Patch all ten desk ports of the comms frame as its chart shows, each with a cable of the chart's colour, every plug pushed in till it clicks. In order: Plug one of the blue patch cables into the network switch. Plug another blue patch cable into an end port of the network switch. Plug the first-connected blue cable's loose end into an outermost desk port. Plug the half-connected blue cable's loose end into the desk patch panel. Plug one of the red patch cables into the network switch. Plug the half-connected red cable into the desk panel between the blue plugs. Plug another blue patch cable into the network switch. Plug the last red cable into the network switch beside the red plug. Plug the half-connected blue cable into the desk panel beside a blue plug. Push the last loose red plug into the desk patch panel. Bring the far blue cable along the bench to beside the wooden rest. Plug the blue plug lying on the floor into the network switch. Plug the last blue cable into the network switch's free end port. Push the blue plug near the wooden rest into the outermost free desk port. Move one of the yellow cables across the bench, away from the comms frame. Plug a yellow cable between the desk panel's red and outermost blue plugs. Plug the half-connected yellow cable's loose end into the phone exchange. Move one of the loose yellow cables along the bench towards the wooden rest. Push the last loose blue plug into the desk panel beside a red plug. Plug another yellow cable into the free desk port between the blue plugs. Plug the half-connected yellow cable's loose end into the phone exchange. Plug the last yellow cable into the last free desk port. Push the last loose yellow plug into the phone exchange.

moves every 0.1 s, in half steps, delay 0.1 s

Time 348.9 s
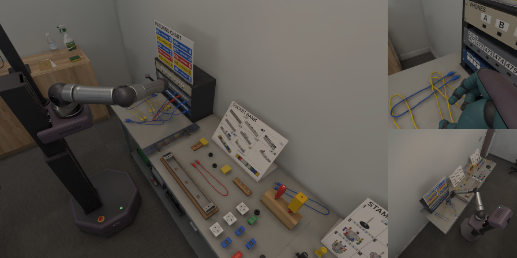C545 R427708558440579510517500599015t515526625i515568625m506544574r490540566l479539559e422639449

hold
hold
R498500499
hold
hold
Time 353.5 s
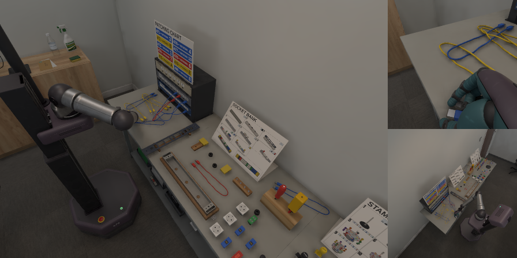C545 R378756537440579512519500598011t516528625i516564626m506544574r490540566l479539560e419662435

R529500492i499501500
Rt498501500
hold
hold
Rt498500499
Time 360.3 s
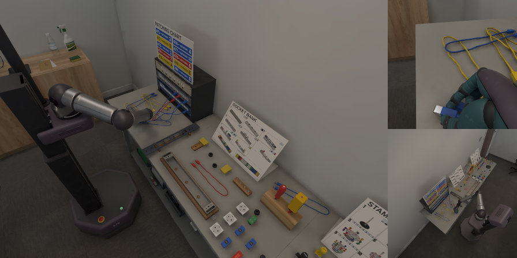C545 R394752530444583495491500600002t516534624i516557626m507544564r490541557l478541552e419661435

R496448507500538500500i501493498m500501500r499502500
R500456513500544500500m500500501
R503468516500546500500t501507498l500500501
R507476517500546500500
R510482520502546499500
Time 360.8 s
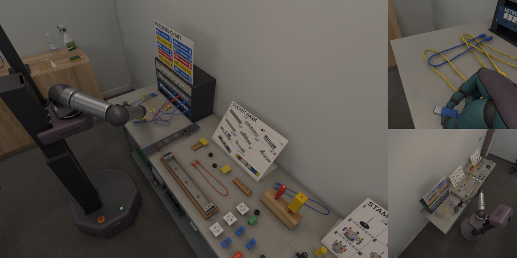C545 R394743533445583511520500598003t515533624i516558626m507545564r490543557l478541552e417650429

R511486522502546499500
R511488524500548500500
R512488526500546500500
R514490525500546500500
R514492527500546500500
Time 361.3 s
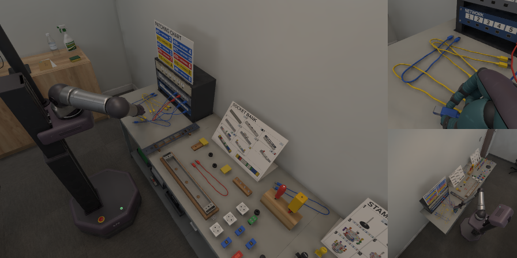C545 R397740539452583529553500585003t515533624i516558626m507545564r489543557l478541552e418641433

R514492527499548498500
R512492528499546498500t501508498i501492497
R512492528499546498500t501507498
R514494525500546500500
R512494528500546500500
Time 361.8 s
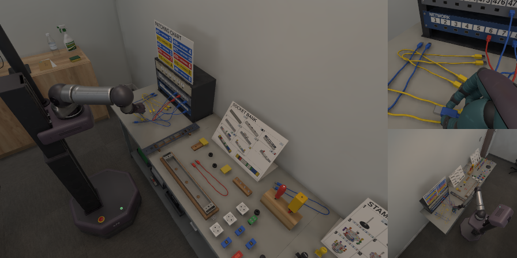C545 R401738546465583544578500562003t515533624i516558626m507545564r489543557l478541552e421634445

R514494527499546498500t502509497i502491497
R512492528499546498500t502510497i502490497m500500499l501500499
R512492528499548498500t502512497i502489496r500500499
R511492530500548500500t502513496i502487495l500501499
R511494530500546500500t502514496i502485495
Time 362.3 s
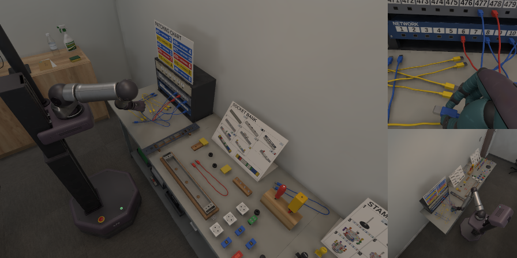C545 R405737552483583553595500531003t516533624i516557626m507545564r490543557l478541551e424635458

R513492530500546500500t502515495i502485494
R513494530499546498500
R513492530499546498500m500501499
R511492532500546500500t502514496i502487495
R513492530500546500500t502512497i502488496r500501499e495542560
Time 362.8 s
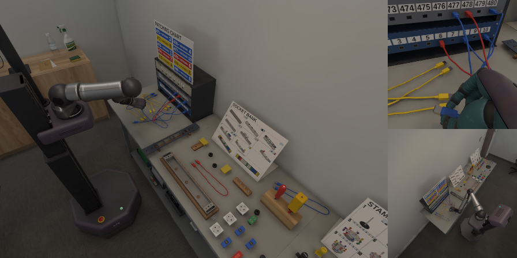C545 R409736559502583555600500497003t516534624i516557625m507545563r490543556l478542551e424641473

R511492532500548500500t502510497i502490497
R513494532500548500500t501509497i501491497
R514492533500546500500t501507498i501492497
R516494533500546500500t501506498i501493497m500499501r500500501
R518494534500546500500i501493498r500499501l501499501
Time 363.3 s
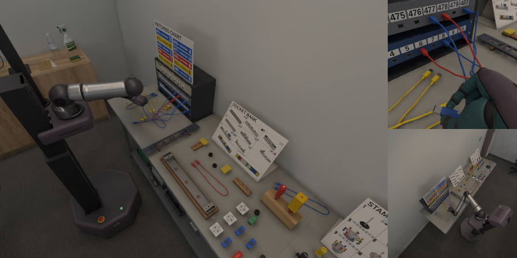C545 R413734566522583551592500460003t516533624i516558625m507545563r490543556l478542551e422651488

R524496539499546498500m500499501r500499501
R530498545500546500500m500500501e475540564
R541504555500546500500
R556508563500546500500
R570514569500542500500
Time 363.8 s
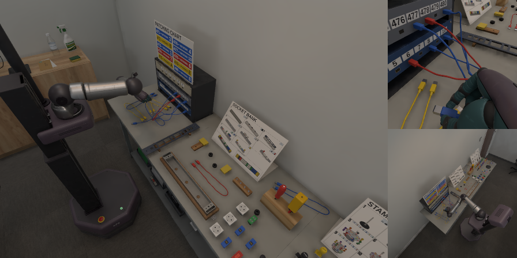C545 R420734575537583541575500434003t516533624i516558626m507545564r490542557l478541552e418657499

R578516575500540500500t501508498i501492497
R577520571500534500500t502509498i502490497
R573518566500528500500t502511497i502489496m500500499
R563516552500520500500t502512497i502488496r500501499
R554512543502514499500t502513496i502486495l500501499
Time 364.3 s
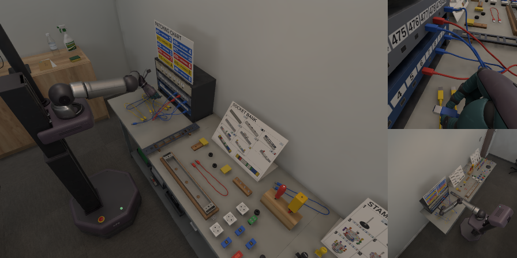C545 R437739591546584529554500416003t516533624i516558626m507545564r490542557l478541552e408663516

R543510531t502515495i502485494
R531508522
R518504511
Rt501510497i502489496m500500499
Rt501506499i501493498
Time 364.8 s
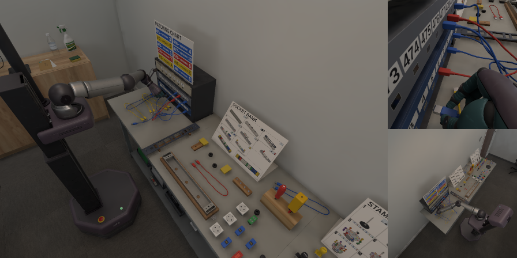C545 R444741597547584528550500414002t516534624i516557625m507545563r490543556l478542551e401666524

Rm500500501l501500501
Rt501507498r500499501l501499501
hold
hold
R501498498
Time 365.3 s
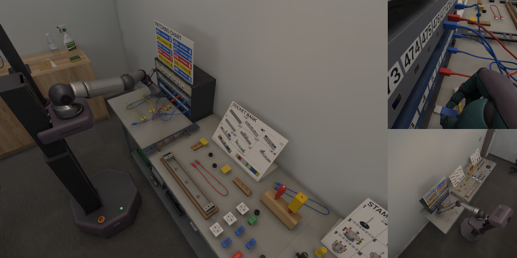C545 R444741597548583528550500414003t516533624i516558626m507545564r490542557l478541552e401666524

hold
hold
R499498496
hold
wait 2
R501498498
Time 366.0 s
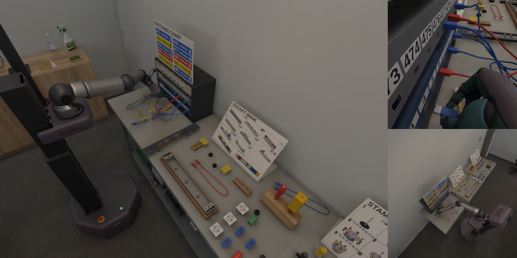C545 R445741597548583528550500414003t516533624i516558626m507545564r490542557l478541552e401666524

R507498502499500498500
R514500504
R514500506
R514500506
R510498505
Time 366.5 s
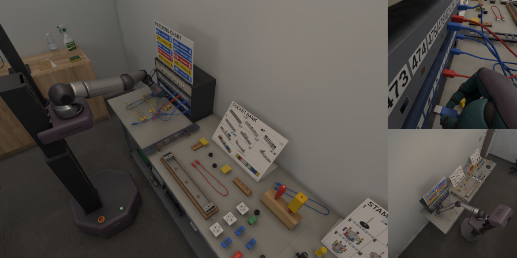C545 R447741598548583527550499414003t516533624i516558626m507545564r490542557l478541552e400667525

R509498504
R505496503
R502494499
hold
hold
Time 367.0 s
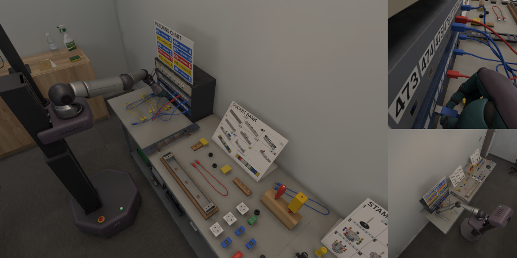C545 R448741599548583527550499414003t516533624i516558626m507545564r490542557l478541552e399667526

hold
Rt501508498i502490497m500500501l500500501
Rt501513496i502486495
Rt502514495i503484494m500500499l500501500
Rt502515495r500501499l500501499
R502498501
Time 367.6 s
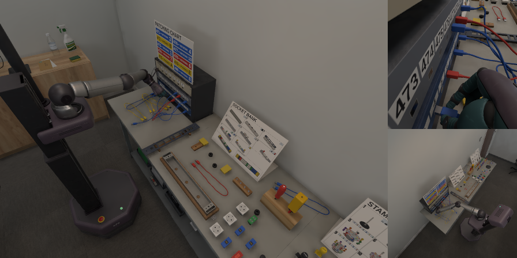C545 R448741599548583527550499414002t516534624i516557626m507545564r490542557l478541552e399667526

R506498505i502484494
R509498508t502516495i502482493
R511498509t502519494i503479491
R511498509500500500500t504522492i505476489
R512498511t503524490i503472486r500500499
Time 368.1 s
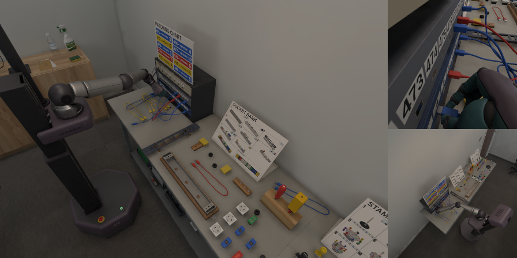C545 R449741600548583527550499414002t516535624i518558626m507545563r490543556l478542551e397668527

R512498513t505526489i502469484
R512500513t507529487i506467482
R512500513t509528488i507467483
R513500515i507467483
R510502512t506529486
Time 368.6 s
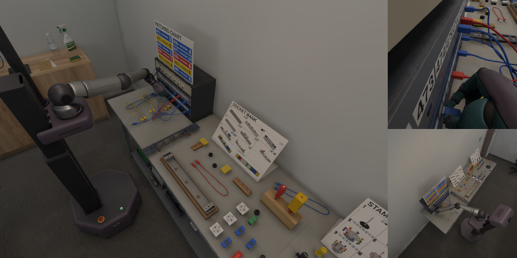C545 R451741601548584526550499413000t513537623i516559626m507545563r490543556l478542551e394669530

hold
hold
hold
R503498503t504514495i503481493
R500498500500500500500t500499500i500499500
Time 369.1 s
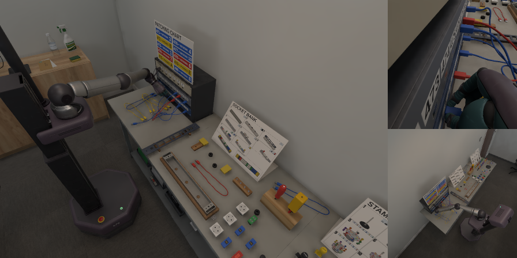C545 R451741602548584526550498413000t511539623i515560626m507545563r490543556l478542551e393669531

R499498498t500497500i500501500
R497494497t501496500i500503499
R486476489500498500500t502490501i500507499m500500502r500499502l500499501
R475454478500496500500t503491501m500499505r500497503l501498505e549470463
R461432459502490499500i500503499m500499503r500498506l500499503
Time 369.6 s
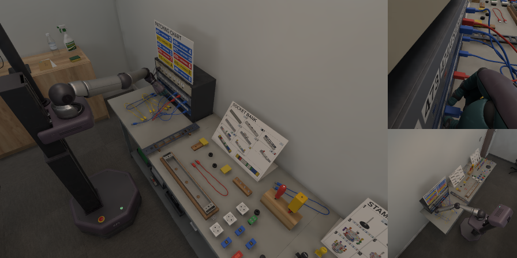C545 R450739602548584526550498413010t512531623i515567626m507545565r490542557l478541552e394668530

R455422440502484499500t502497501i500499500m499499507r500499503l501498503
R457422423502472499500m499500506r500500502l501498503
R464430413500464500500m500500505r500500502
R478444411500458500500t501500500
R492456417500456500500m500500502r500500502l500500502
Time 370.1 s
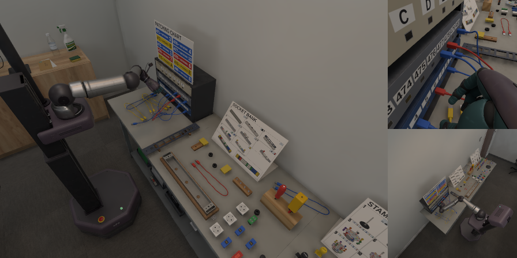C545 R441723587542583536567499426014t514526624i515568626m507543573r490540563l479538558e416652506

R503466424502456499500r500500502e547454382
R511472430502454499500r500500502e537460383
R514474435502454499500r500500502l500501501e529462379
R517476439502454499500
R520478440502454499500
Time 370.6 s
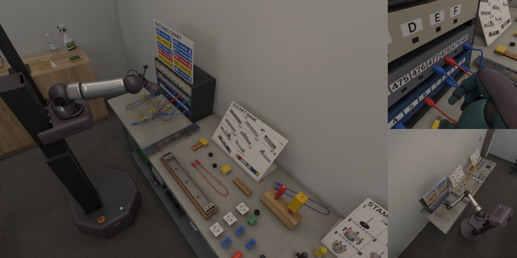C545 R443717574530582548586499449014t515527624i515568626m506543574r490540565l478539560e423644485

R520480440502454499500
R520478440502454499500
R520478440502456499500
R520478440502456501500e482468380
R521478442502454501500
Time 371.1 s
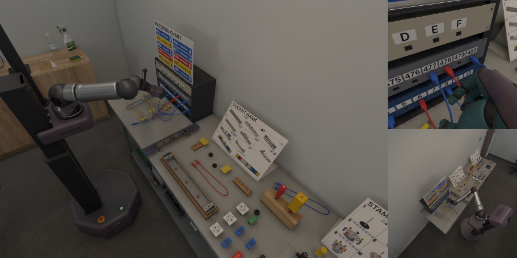C545 R446713562512582556598499481014t515527624i515568626m506543574r490540566l478539560e424635460

R519478442502454501500
R519478442502454499500
R519478442502454499500
R521478444502454501500
R521480444502454501500
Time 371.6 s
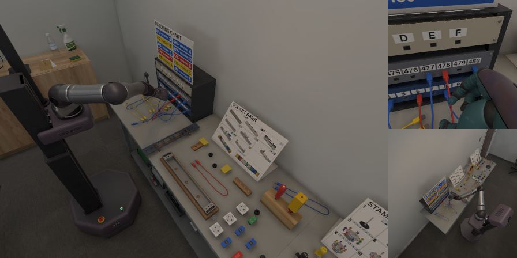C545 R450708550492581558599499515014t515526624i515568626m506543574r490540566l478539560e417626439

R519482444502456501500
R518488447502456501500
R516492447502458501500
R513498452502460501500
R510502455502464501500
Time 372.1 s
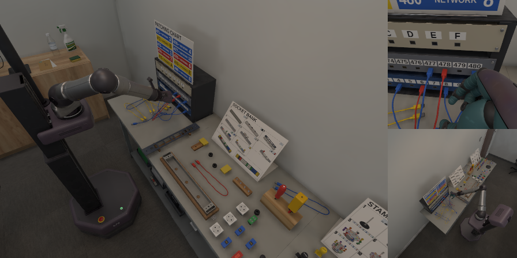C545 R454706538473580553589499546014t515527624i515568626m506543574r490540566l478539560e410610437

R507506460501468502500e502488522
R506508465501474502500e506496519
R502510472501478502500
R500510479501484502500
R500506485500490500500
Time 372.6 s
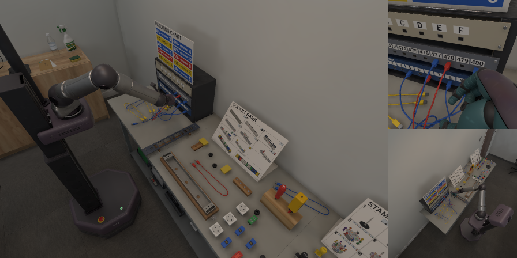C545 R455707530461579547577500564014t515527624i515568626m506543574r490540566l478539560e410607441

R500502494
hold
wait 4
R496498501
hold
R497498503
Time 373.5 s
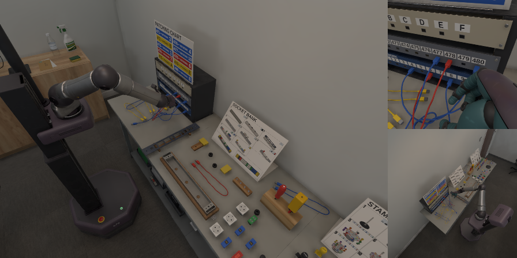C545 R455708529460579546575500566014t515527624i515568626m506543574r490540566l478539560e411608441

hold
hold
hold
hold
B500493500
B500481500
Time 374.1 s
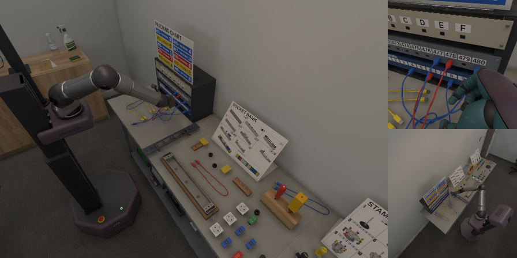C545 R455708529460579546575500566014t515527624i515568626m506543574r490540566l478539560e411608441

B501465500
B501452500
B501442500
B501437499
B501436499
